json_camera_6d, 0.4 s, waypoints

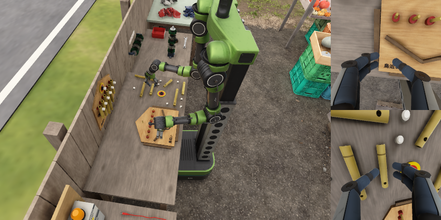R -118 -225 1898, 12 63 77, 98 2 -18, 29, tips 0 -24 146, 12 22 146, -12 23 147. L -36 173 1525, -5 66 75, 14 -74 66, 29, tips 0 23 146, 12 -23 147, -12 -23 147. Base. Camera 2225, 4 -61 -79
{"right": {"position": [-0.118, -0.225, 1.898], "rotation": [0.129, -0.778, 0.615, 0.984, 0.024, -0.177], "gripper": 0.029, "thumb": [0.000, -0.024, 0.146], "index": [0.012, 0.022, 0.146], "middle": [-0.012, 0.023, 0.147]}, "left": {"position": [-0.036, 0.173, 1.525], "rotation": [-0.988, -0.140, 0.059, 0.144, -0.740, 0.657], "gripper": 0.029, "thumb": [0.000, 0.023, 0.146], "index": [0.012, -0.023, 0.147], "middle": [-0.012, -0.023, 0.147]}, "base": [0.000, 0.000, 0.000]}

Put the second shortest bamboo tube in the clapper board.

{"right": {"position": [-0.121, -0.212, 1.920], "rotation": [0.146, -0.779, 0.610, 0.982, 0.042, -0.182], "gripper": 0.029, "thumb": [0.000, -0.024, 0.146], "index": [0.012, 0.022, 0.146], "middle": [-0.012, 0.024, 0.147]}, "left": {"position": [-0.036, 0.173, 1.525], "rotation": [-0.988, -0.141, 0.058, 0.144, -0.740, 0.657], "gripper": 0.030, "thumb": [0.000, 0.023, 0.145], "index": [0.012, -0.023, 0.147], "middle": [-0.012, -0.024, 0.147]}, "base": [0.000, 0.000, 0.000]}
